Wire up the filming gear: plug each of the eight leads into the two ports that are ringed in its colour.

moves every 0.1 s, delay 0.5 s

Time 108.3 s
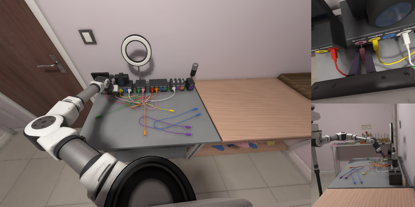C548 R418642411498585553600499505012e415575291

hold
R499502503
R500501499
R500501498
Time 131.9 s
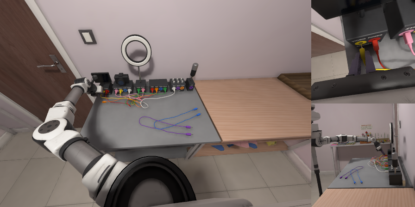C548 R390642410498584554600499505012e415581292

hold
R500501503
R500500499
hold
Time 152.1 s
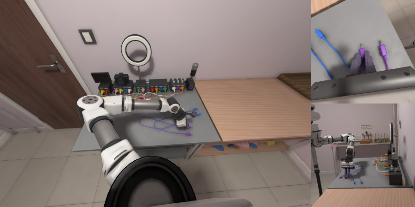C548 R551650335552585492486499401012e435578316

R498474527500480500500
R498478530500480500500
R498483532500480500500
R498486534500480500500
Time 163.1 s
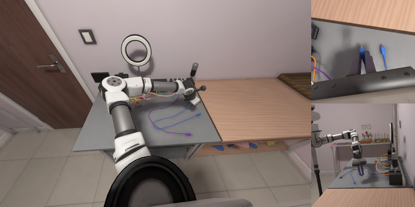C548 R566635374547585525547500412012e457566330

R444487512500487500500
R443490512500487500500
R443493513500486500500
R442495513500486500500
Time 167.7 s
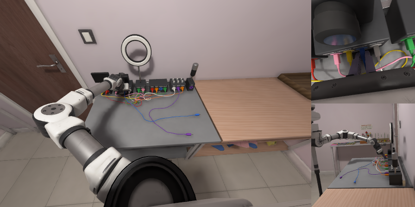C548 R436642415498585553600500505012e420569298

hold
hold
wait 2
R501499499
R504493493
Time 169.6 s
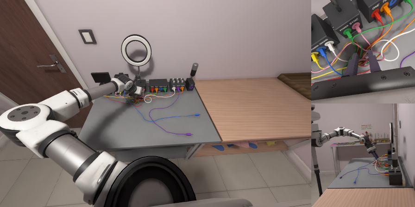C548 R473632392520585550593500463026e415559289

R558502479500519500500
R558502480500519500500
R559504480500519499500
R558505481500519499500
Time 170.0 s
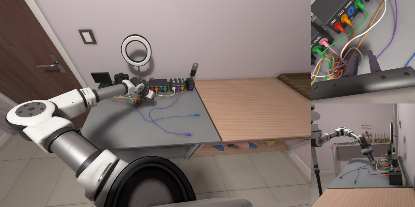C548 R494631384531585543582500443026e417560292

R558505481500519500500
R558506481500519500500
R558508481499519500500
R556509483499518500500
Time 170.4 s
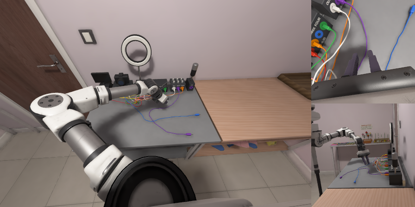C548 R518632375541585534564500423026e422561301

R552509485500517500500
R545510487501515500500
R535509490500512500500
R525509493500508500500
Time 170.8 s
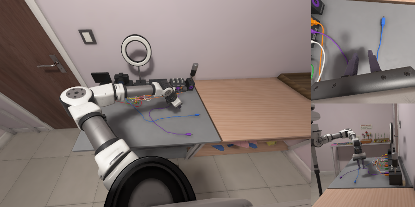C548 R542635367549585521541500409026e432565313

R516508496500505500500
R510506498
R505504499500501499500
R502503499
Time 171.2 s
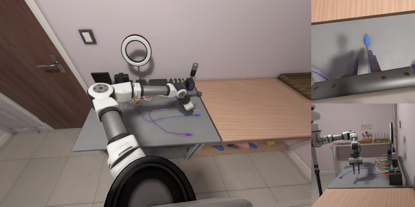C548 R562639360552585509518500402026e446570324

R500501500500500500500
R500500500
hold
hold
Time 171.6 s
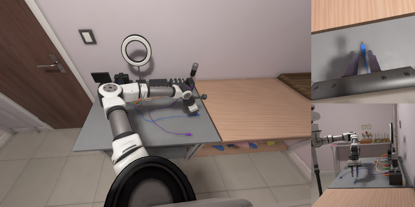C548 R568641359552585506512500401026e452573328

R503505501
R507511502500501500500
R509516502
R508516501
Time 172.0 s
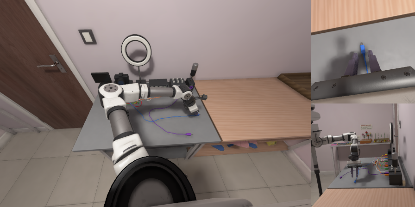C548 R568642359553585506512500401026e453573329

R506514500
R504510501
R502506501
hold
hold
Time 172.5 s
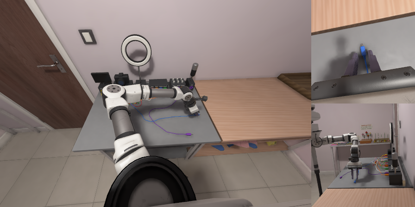C548 R570646359553585505511499401026e455576330

R500499500500500500474
hold
hold
hold
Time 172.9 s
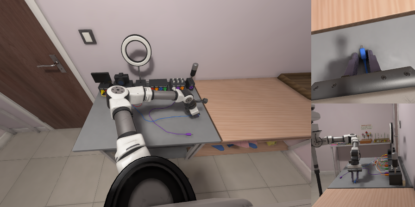C548 R572650359553585505511499401026e457578331

hold
hold
hold
hold
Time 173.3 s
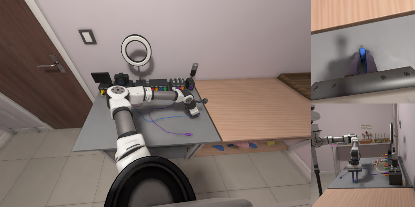C548 R572650359553585505511500401012e457578331

R498490500500499500500
R496479501500496500500
R491468505500490500500
R485464509500484500500
R479464514500480500500e486465489
R475467517500479500500e484469487
R471472521500479500500e484475486
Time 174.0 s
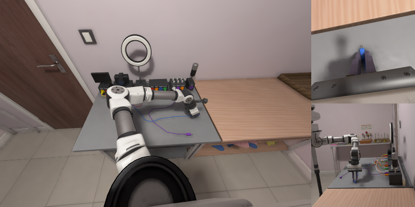C548 R572649359553585506511499401012e457577331

R468478523500480500500e484481486
R466484526500480500500e486483487
R466487527500480500500
R465491528500479500500
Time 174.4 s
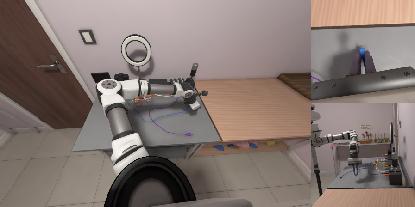C548 R566635363550585516531500405012e452566328

R465494528500479500500
R465499528500479500500
R465501529500480500500
R465504530500480500500
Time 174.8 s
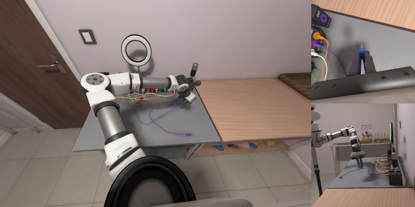C548 R554626372544585530557499418012e446557322

R466506530500480500500
R466510529500479501500
R468512529500479501500
R470516529501479501500
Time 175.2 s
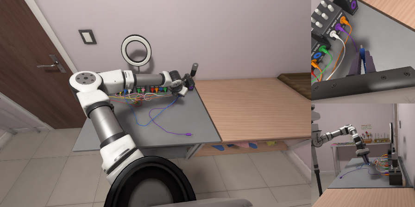C548 R540623384533585541578499438012e442554318

R472519528501480500500
R477522525500482500500
R482522522500484500500
R488520516500487500500
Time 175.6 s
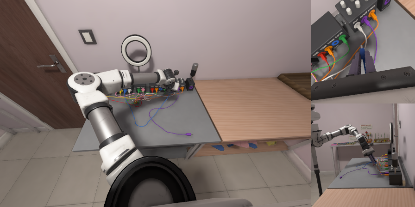C548 R526626396520585548593499463012e441555318

R493516512501491500500
R496513508500495500500
R499510505
R500506503500499500500
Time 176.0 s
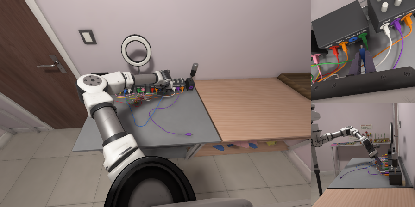C548 R514634409504585552600499493012e445561323

hold
hold
hold
R499500501
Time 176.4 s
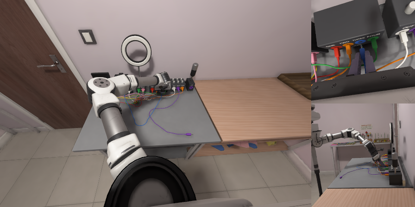C548 R511640414498585553600499504012e448564325

R499500503500501500500
R499501505
R500501506
R500501508
R499500510
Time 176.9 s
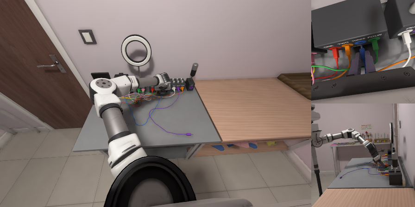C548 R511642414498585553600499505012e448565325

R499500512
R499501512
R499502510
hold
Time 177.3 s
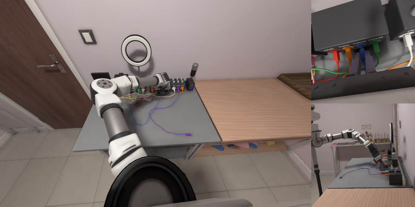C548 R511642417498585552600499505012e449566326

hold
R499501503e501495500
R500500499e498495498
R500500498
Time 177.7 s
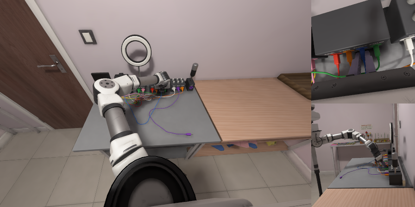C547 R511642419498586552600499505012e450566327

hold
hold
R500500499500500501511
hold
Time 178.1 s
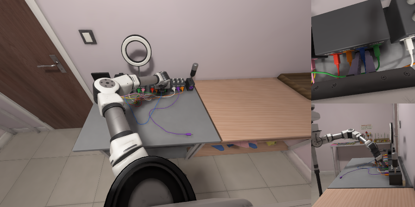C548 R511642419498585552600499505012e451566327

R500500499500500500500
hold
hold
hold
R500499498
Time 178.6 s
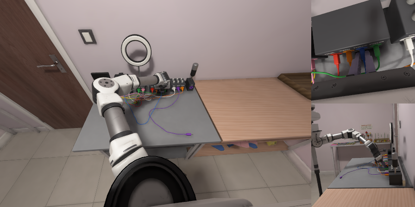C548 R511642418498585553600500505012e450565326

R501493491
R503487483500502500500
R506483472500509500503
R509483464500515500500
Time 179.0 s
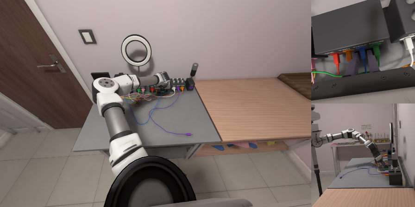C548 R511642418498585553600499505023e450565326

R511486461500519500500
R512490460500521500500
R513493460500521500500
R514494460499521500500
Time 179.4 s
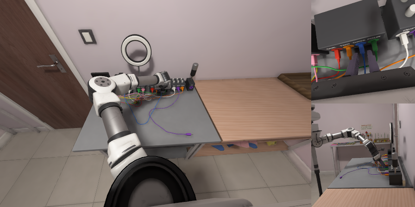C548 R512638413499585553600500502023e448563325

R514496460499521500500e485490482
R514497460499521500500e486491483
R514498460500521500500e487494484
R515499460500521499500e489497486
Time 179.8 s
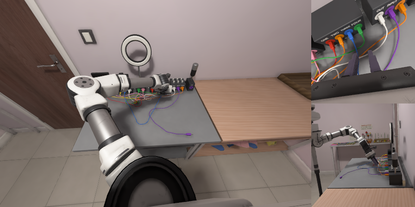C548 R516633397513584552597500476026e439557317

R515501460499521499500
R515501461499520500500
R515502461500520500500
R515503460500521500500
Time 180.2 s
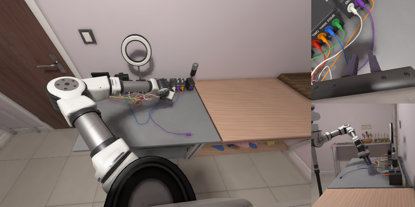C548 R521631381527585545586500449026e432553310

R515504460500521500500
R516504460500521500500
R516505461499521500500
R516506461499520500500
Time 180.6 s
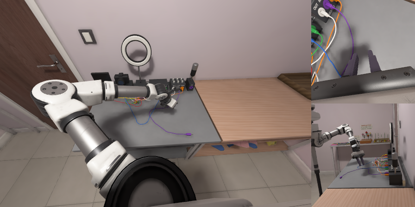C548 R527631364539585535567500426026e428552304

R516508461500520500500
R517509462500520500500
R516510466500519500500
R514511471499517500500
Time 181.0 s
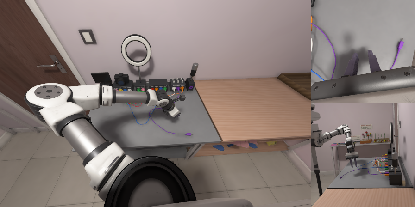C548 R533633348548585523543500410026e425553302

R510510478499513500500
R508509485500509500500
R506508490500506500500
R505507494500504500500
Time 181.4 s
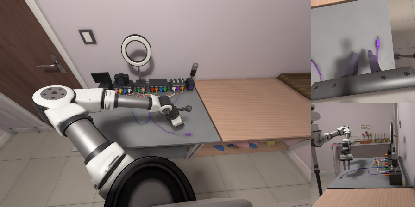C548 R540637330553585506512500401026e426557304

R503505498
R501503500
R500501500
hold
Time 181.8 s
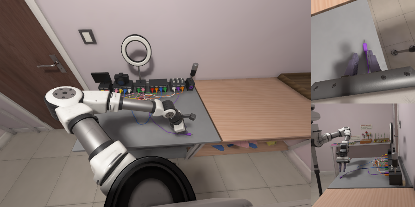C548 R543640324553585499498500400026e428560307

hold
R504505500
R507511500500501500500
R509516500
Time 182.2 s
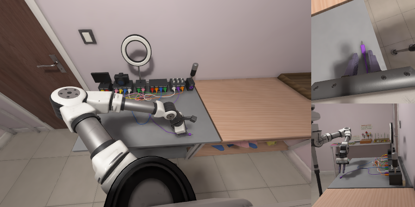C548 R544642322553585497496499400026e429562309

R508516500500501500500
R506514500
R504510500
R501506500
hold
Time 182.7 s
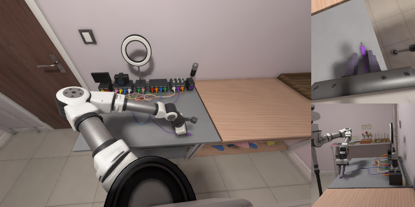C548 R546645322553585497495499400026e430563311

R500500500
R500500500500500500474
hold
R500500500
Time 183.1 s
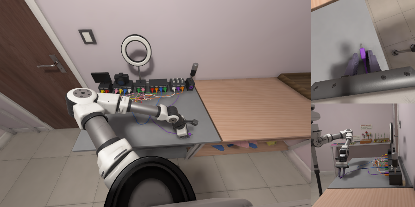C548 R548650322553585497495499400026e433567314

hold
hold
hold
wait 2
R499490501500499500500
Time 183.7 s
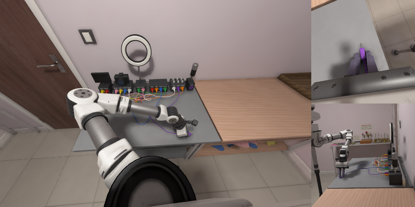C548 R548650322553585497495499400013e433567314

R499479502500497500500
R500468507500491500500
R502462513500485500500e500473493
R505461521500481500500e504471496
R507464527500481500500
R510469533500481500500
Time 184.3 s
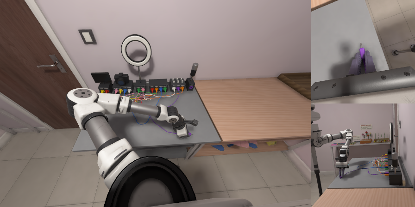C548 R548649322553585497495499400012e433567314

R511474537500481500500
R513479540500480499500
R513483542500480499500
R514488543500481500500e521505519
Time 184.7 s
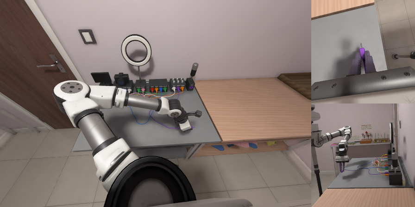C548 R549635327552585507513499401012e433556311

R514491544501481500500e523511521
R515495544501480500500
R514497544500480500500
R514500544500481500500
